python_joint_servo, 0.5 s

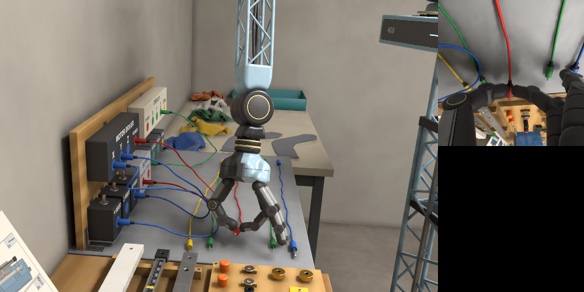R joints 0 72 18 104 -2 -4 -148, 652 238 39, 13 31 -94, -91 42 2, 5, tips 0 -17 159, 30 98 175, 0 11 160, -30 101 174. Torso joints 839. Base. Camera 880 1143 529, -18 -94 -30, -98 18 4
arm.servo_j([0.003, 1.253, 0.314, 1.816, -0.035, -0.069, -2.591])
arm.gripper.move(0.005)
arm.move_thumb(0.000, -0.017, 0.159)
arm.move_index(0.030, 0.098, 0.175)
arm.move_middle(0.000, 0.011, 0.160)
arm.move_ring(-0.030, 0.101, 0.174)
torso.move(0.839)
base.move(0.000, 0.000, 0.000)

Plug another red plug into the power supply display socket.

arm.servo_j([-0.009, 1.275, 0.308, 1.771, -0.105, 0.014, -2.643])
arm.gripper.move(0.000)
arm.move_thumb(0.000, -0.004, 0.151)
arm.move_index(0.030, 0.095, 0.177)
arm.move_middle(0.000, -0.008, 0.148)
arm.move_ring(-0.030, 0.095, 0.176)
